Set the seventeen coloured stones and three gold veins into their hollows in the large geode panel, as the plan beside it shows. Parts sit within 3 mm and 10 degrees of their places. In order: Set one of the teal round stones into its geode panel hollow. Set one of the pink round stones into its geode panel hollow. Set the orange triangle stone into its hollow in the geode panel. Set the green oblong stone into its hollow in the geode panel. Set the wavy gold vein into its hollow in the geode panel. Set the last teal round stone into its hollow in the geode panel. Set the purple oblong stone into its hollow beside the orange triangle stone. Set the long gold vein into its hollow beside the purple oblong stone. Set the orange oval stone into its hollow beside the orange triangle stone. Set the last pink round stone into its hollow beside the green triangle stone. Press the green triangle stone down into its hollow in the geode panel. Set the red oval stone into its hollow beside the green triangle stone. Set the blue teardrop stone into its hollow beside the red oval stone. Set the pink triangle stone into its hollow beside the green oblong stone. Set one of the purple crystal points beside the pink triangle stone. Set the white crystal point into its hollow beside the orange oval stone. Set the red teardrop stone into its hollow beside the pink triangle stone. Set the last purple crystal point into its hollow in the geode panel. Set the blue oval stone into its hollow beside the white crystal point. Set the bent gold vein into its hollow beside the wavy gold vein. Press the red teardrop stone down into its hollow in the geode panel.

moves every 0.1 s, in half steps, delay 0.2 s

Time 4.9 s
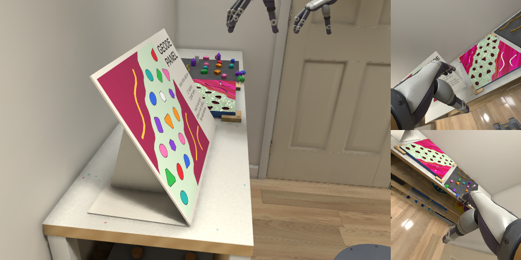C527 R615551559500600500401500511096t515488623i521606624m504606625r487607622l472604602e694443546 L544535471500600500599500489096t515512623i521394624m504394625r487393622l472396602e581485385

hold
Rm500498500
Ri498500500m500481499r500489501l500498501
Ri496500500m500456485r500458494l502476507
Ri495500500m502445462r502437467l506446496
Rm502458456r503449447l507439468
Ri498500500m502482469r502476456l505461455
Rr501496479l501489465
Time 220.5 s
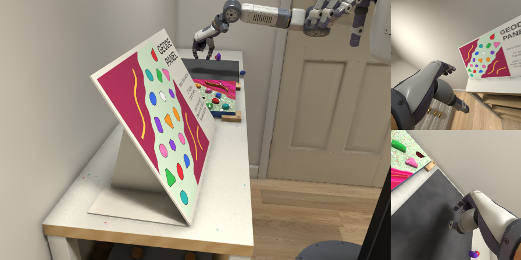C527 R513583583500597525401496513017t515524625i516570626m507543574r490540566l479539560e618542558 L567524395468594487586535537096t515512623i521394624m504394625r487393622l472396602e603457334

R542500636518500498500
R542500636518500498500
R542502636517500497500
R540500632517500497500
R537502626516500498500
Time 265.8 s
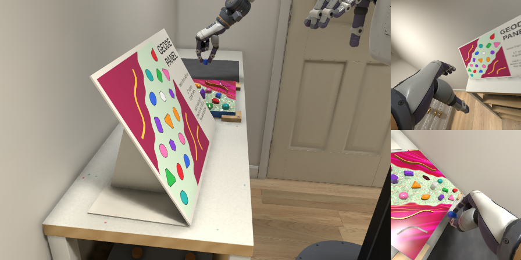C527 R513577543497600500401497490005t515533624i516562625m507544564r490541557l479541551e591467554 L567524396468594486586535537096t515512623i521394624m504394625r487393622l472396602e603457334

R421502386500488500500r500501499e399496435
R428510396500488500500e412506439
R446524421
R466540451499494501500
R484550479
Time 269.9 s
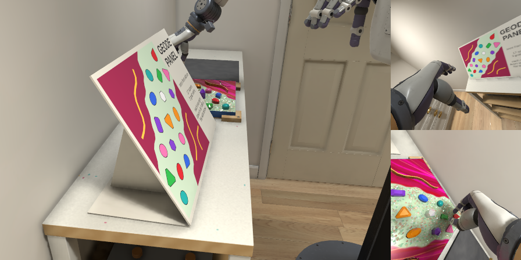C527 R487579534493598516403497475004t515533625i515561626m507544574r490540566l479539560e565469540 L567524396468594487586534537096t515512623i521394624m504394625r487393622l472396602e603457334

R494502640526496508500
R495502639526498508500
R494502640527498509500
R492502639527498509500
R492502639526498508500
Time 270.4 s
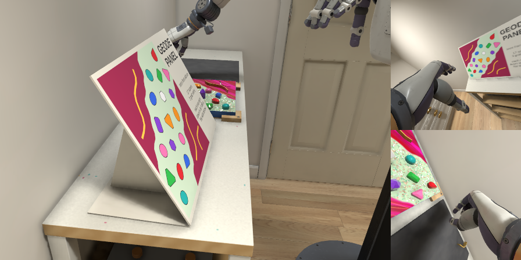C527 R485579570486592536404496472005t515533625i515561626m507544574r490540566l479539560e572477550 L567524396468594487586535537096t515512623i521394624m504394625r487393622l472396602e603457334

R494502637526498508500
R492502633524498509500
R490506618521496509500e519598521
R494516588519498507500e519600515
R499530559513500504500e517602508
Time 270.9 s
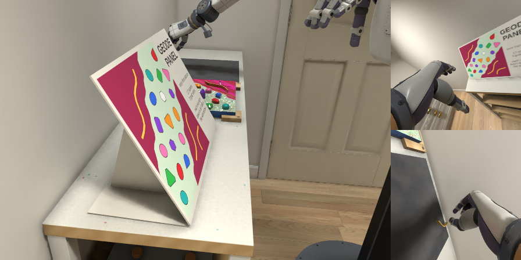C527 R483579601479582553405496469005t515533625i515561626m507544574r490540566l479539560e577494557 L567524395468594487586534537096t515512623i521394624m504394625r487393622l472396602e603457334

R498540531
R505550518
R496538502
R497524497
R500510500
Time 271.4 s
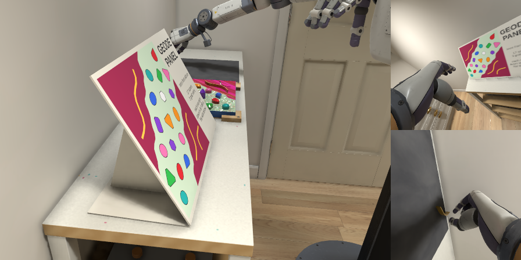C527 R483588616476577560405495468005t515533625i515561626m507544574r490540566l479539560e581517559 L567524395468594487586534537096t515512623i521394624m504394625r487393622l472396602e603457334

hold
R500500500
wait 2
R500502500
R499504501
R499510501
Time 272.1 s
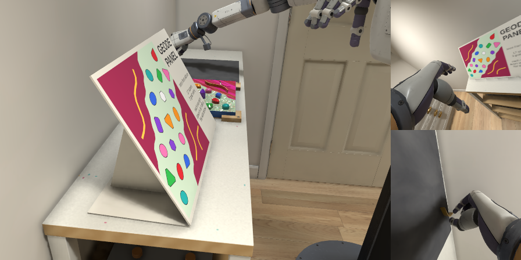C527 R482590616476576560405495468005t515533625i515561626m507544574r490540566l479539560e580521558 L567524395468594487586534537096t515512623i521394624m504394625r487393622l472396602e603457334

R499516501
R500522500
R497520500
R499514499
R500508500t500506500i501494500
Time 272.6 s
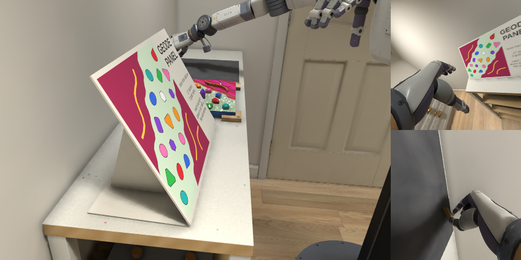C527 R482593616476576560405495468005t515533625i515561626m507544574r490540566l479539560e579525556 L567524395468594487586534537096t515512623i521394624m504394625r487393622l472396602e603457334

hold
R500502500t500506500i501493500
Rt500506499i501493499
Rt500504499i501495499
Rt501511496i502489496m500500498r500500498l500501499
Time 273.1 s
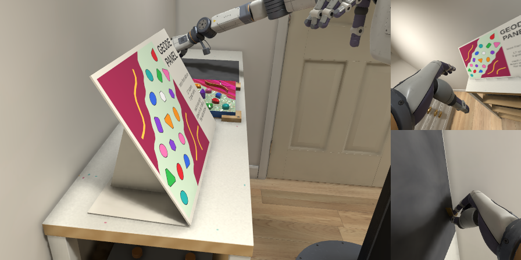C527 R482595616476576560405495468000t515538625i516556626m507544574r490540566l479539560e579527555 L567524395468594487586535537096t515512623i521394624m504394625r487393622l472396602e603457334

Rt502518493i503483492m500500497r500500497l500500497
Rt502521491i503480490m500500497l501500497
Ri503480491m500500497r500500497l501500497
Rt502519492m500500497r500500497l501501497
R500500500m500500497
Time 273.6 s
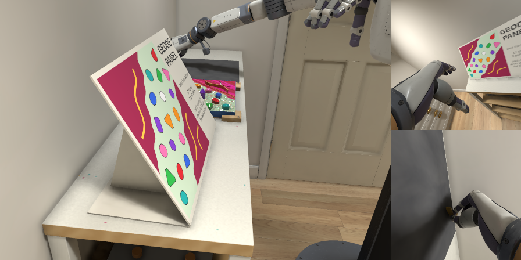C527 R482595616476576560405495468000t515541624i518553625m507544571r490540563l479539557e579527555 L567524395468594487586535537096t515512623i521394624m504394625r487393622l472396602e603457334

R500492500m500500497r500500497l500500498
R500480500t504519492m500500497l500500498
R504460498500498500500m500500497r500501497l500500498
R508448497500496500500
R513460493500494500500m500501497l500501499
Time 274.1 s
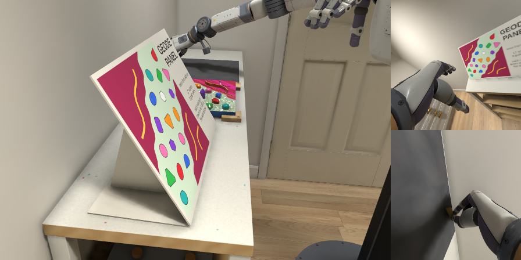C527 R482594616476576560405495468000t514541624i516553626m507544567r490540560l479540554e579525556 L567524395468594487586534537096t515512623i521394624m504394625r487393622l472396602e603457334

R514482488500492500500
R514498483500490500500r500501499l500501499
R514500483499488501500
R517500485500488500500
R518496487500488500500r499501499l500501499
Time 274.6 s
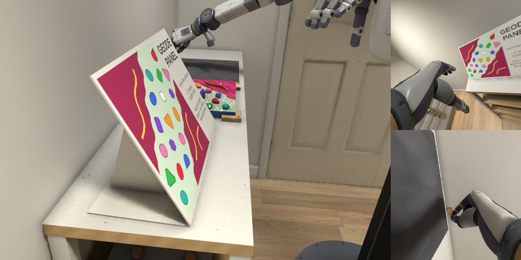C527 R484586614473576559407495464000t514541624i516553626m507545563r490541557l479541552e583514560 L567524395468594487586535537096t515512623i521394624m504394625r487393622l472396602e603457334

R517494485500488500500
R529496475497482500500
R554498455497464500500e591546517
R578498439499448501500e623576509
R596498422499436504500e629596495
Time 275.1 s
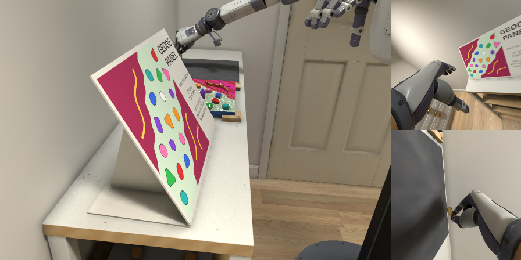C527 R489586608466577554412495452000t514541624i516553626m507545563r490542556l478542551e592514563 L567524395468594487586534537096t515512623i521394624m504394625r487393622l472396602e603457334

R602498412497430503500e607598480
R605502407497426500500e587582472
R602504407497426500500e566566471
R591504416497432500500e548540479
R577504427494442500500
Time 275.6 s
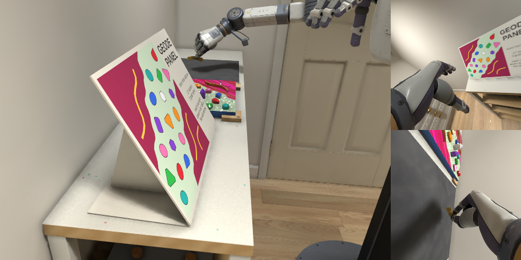C527 R511585589442576529448494415000t514541624i516553626m507545563r490542556l478542551e620534562 L567524396468594487586535537096t515512623i521394624m504394625r487393622l472396602e603457334

R550508451496460499500
R525516471496478499500
R508518486
R501516496t505519492r500501500
hold
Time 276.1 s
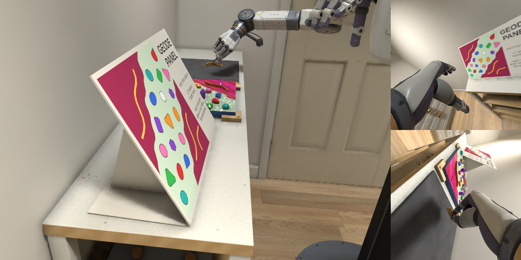C527 R527586573435576502487492401000t514541624i516553626m507545563r490542556l478542551e628540559 L567524395468594487586535537096t515512623i521394624m504394625r487393622l472396602e603457334

hold
hold
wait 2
R500502500
R500504500501498499500
R500508500503498500500
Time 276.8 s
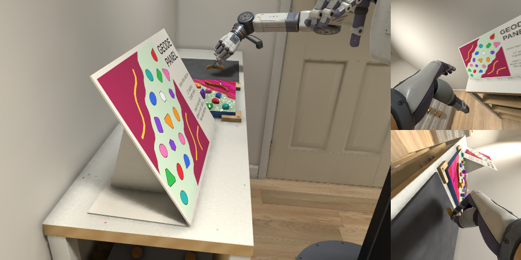C527 R527588573436576501488491401000t515541624i516553626m507545563r490543556l478542551e627540558 L567524395468594487586535537096t515512623i521394624m504394625r487393622l472396602e603457334

R501514501503496500500
R503520503503496500500
R503524503503496500500
R501522501504496501500
R501518501504496501500
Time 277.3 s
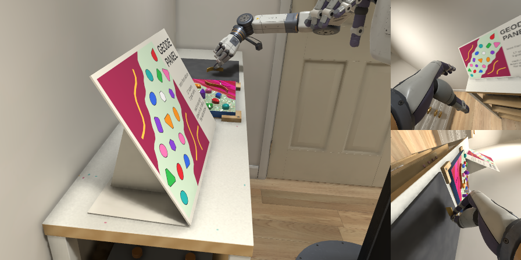C527 R527591573436577501490493401000t515541624i516553626m507545563r490543556l478542551e626541558 L567524395468594487586534537096t515512623i521394624m504394625r487393622l472396602e603457334

R501512501
R500508500501498499500
R500502500
hold
hold
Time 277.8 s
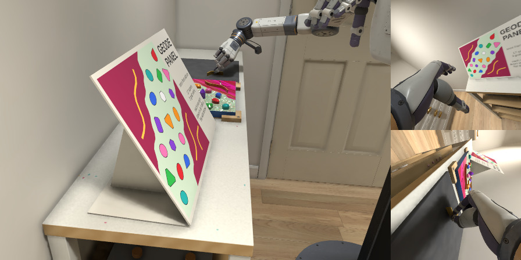C527 R528595573435576501493495400000t515541624i516553626m507545563r490543556l478542551e625542558 L567524395468594487586535537096t515512623i521394624m504394625r487393622l472396602e603457334

Rt504514495i503485494
Rt501505498i501495498
Rt500499500i500501500
R500500500t500497500i499503500
R500492500t500495500i499505500
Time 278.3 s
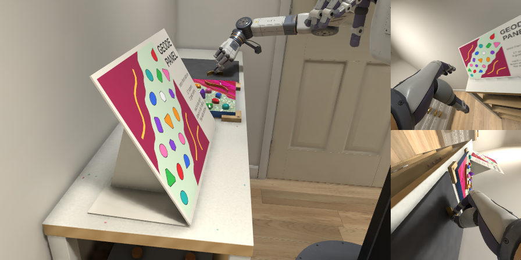C527 R528595573436577501493496400000t515540624i517553626m507545563r490543556l478542551e625542558 L567524395468594487586534537096t515512623i521394624m504394625r487393622l472396602e603457334

R500482500t500493500i499507500m500499505r500498503l500498504
R499468499t500495500m500499504r500498506l500499503
R497456500499502501500m500499508r500499504l501498506e510494501
R497462503499510507500r500500502e520512491
R496476504496520516500m499501504r500500502l500500503
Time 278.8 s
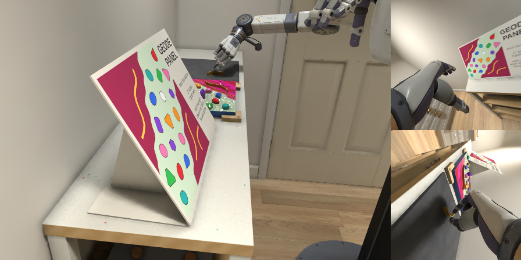C527 R527591573436577501493496400004t515533624i516561626m507544567r490541560l478541554e626540558 L567524395468594487586534537096t515512623i521394624m504394625r487393622l472396602e603457334

R493482504494534524500m499500502l500500502
R489480506490544531500m500500502r500500502
R489478506490546531500m500500502r500500502
R490480505487544529500m500500502r500500502l501500501
R487480505484546526500r500500502
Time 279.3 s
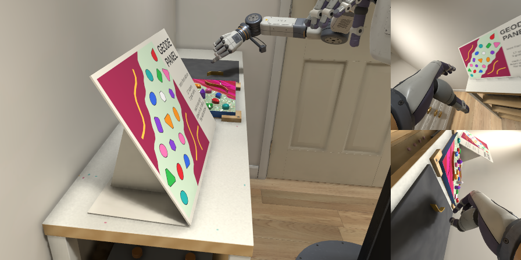C527 R525584575425565515470487406005t515533624i516562626m506543573r490541563l478540558e634547553 L567524396468594487586534537096t515512623i521394624m504394625r487393622l472396602e603457334

R486480506481548526500
R487480505480550527500r500499501l500499501
R489480503477550527500r500499501
R489482503474548525500
R489484503472548523500
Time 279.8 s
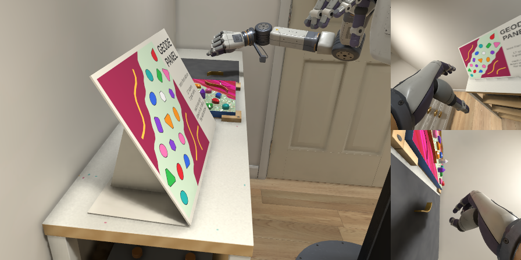C527 R522578577423552538441464428005t515533624i516562626m506543574r490541565l479539559e643559541 L567524396468594487586534537096t515512623i521394624m504394625r487393622l472396602e603457334

R489486503469548521500
R489486503469546521500
R490486502468544519500
R493488499467546518500
R496494499462550517500e481450549
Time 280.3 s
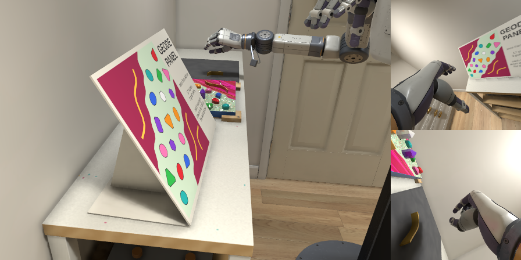C527 R520575578432550553428440464005t515533624i516562626m506543574r490540566l478539560e648560538 L567524395468594487586534537096t515512623i521394624m504394625r487393622l472396602e603457334

R497498500457552514500e471504511
R497502500456550511500
R499502499459544508500
R500506497461542507500e460526498
R501506496460542504500
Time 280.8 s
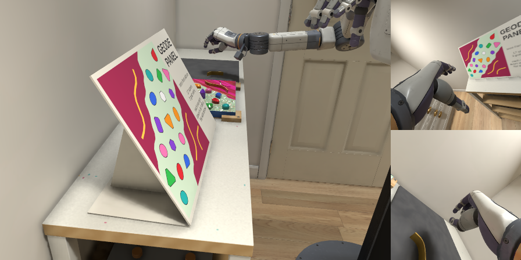C527 R519573578448561559433427517005t515533624i516562626m506543574r490540566l478539560e644552547 L567524395468594487586534537096t515512623i521394624m504394625r487393622l472396602e603457334

R504508496460542501500
R503510494460540498500
R506514494456544497500e440528490
R507518493453546494500
R508520494454546490500
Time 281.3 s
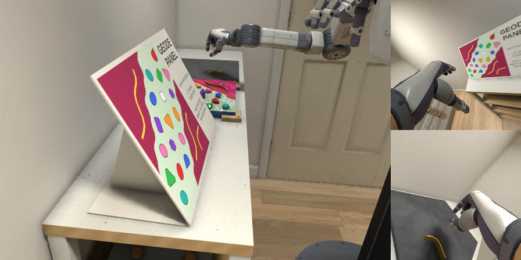C527 R520576577465579550450439562005t515533624i516562626m506543574r490540566l478539560e633559545 L567524395468594487586534537096t515512623i521394624m504394625r487393622l472396602e603457334

R507520493456542486500
R506516494460536484500
R506514494466532484500e436502497
R506512497471528484500
R504514498476524485500
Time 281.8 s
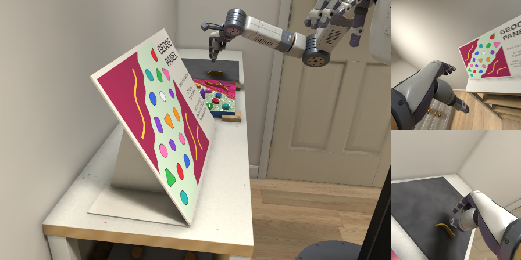C527 R523582574489597522477476594005t515533624i516562626m506543574r490540566l478539560e616565542 L567524395468594487586535537096t515512623i521394624m504394625r487393622l472396602e603457334

R503526500484516491500
R500536500
R500534500
R500522500
R501510501
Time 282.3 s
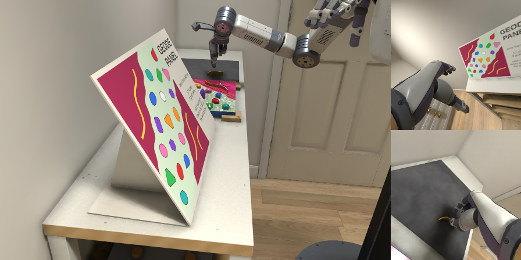C527 R524588573499600509490491599005t515533624i516562626m506543574r490540566l478539560e607566540 L567524395468594487586534537096t515512623i521394624m504394625r487393622l472396602e603457334

hold
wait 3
R500502500500502500500
R501506501500504500500
R503512500500506500500
R504516501
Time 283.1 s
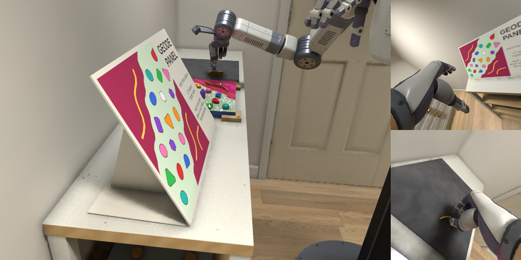C527 R524590573499600509490491599005t515533624i516562626m506543574r490540566l478539560e608567540 L567524395468594487586534537096t515512623i521394624m504394625r487393622l472396602e603457334

R501520501500504500500
R501520501
R500514500
R500508500t500504500i500494500
hold
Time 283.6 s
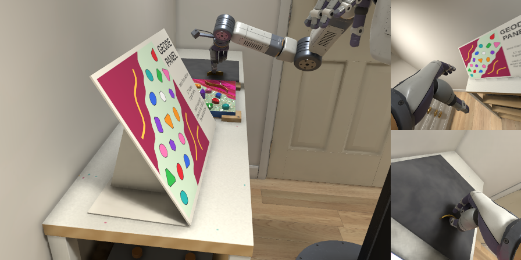C527 R525594574500600509494491599005t515533624i516562626m506543574r490540566l478539560e608568538 L567524395468594487586535537096t515512623i521394624m504394625r487393622l472396602e603457334

Rt500504500i501493499
Rt500504500i501493499
Rt500504500
Rt500504500
Rt500502499
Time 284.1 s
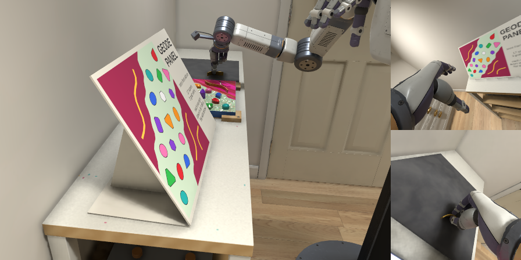C527 R525595574500600509494491599000t515537624i516554625m506543574r490540566l478539560e608568538 L567524395468594487586535537096t515512623i521394624m504394625r487393622l472396602e603457334

Rt500506497i501493497m500500498r500500498l501501498
Rt501510496i502489495m500500497r500500497
Rt501511496m500500497l501500497
Rm500500497r500500497l501500497
Rm500500497r500500497
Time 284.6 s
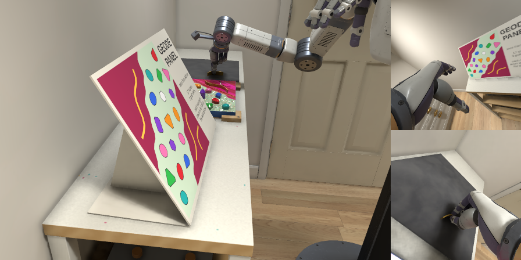C527 R525595574500600509494491599000t515539624i517552625m506544573r490540564l479539558e608568538 L567524395468594487586534537096t515512623i521394624m504394625r487393622l472396602e603457334

Ri502491497m500500497l500500498
Rm500500497r500500497l500500498
hold
Ri501490496m500500497r500501497l500501498
R500498500
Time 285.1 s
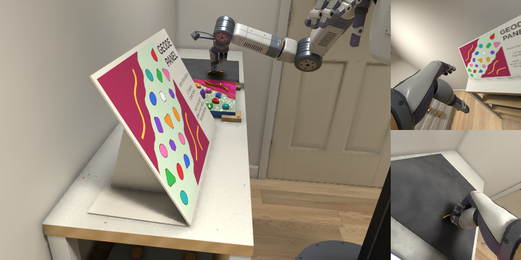C527 R525595574500600509494491599000t515539624i517552625m506544568r490540561l479539555e608568538 L567524395468594487586534537096t515512623i521394624m504394625r487393622l472396602e603457334

R500492500t502510497m500500497r500501498l500501498
R500482500e500492508
R499464499499498501500e498488514
R501454496500494500500m500501499r500501499l500501499
R502460486500482500500
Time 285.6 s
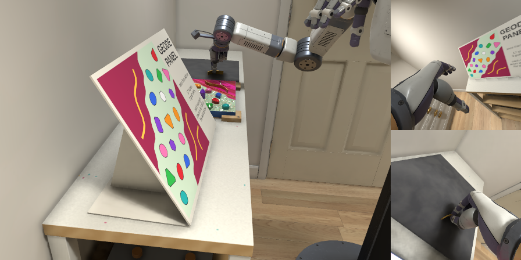C527 R525594573500600509494491599000t515539624i517552625m506544564r490541557l478540552e608568538 L567524395468594487586534537096t515512623i521394624m504394625r487393622l472396602e603457334

R504478473500468500500
R506492459500450500500r499502499
R507498449500438500500
R508500442500430500500e574488509
R508500442499430501500e572480511
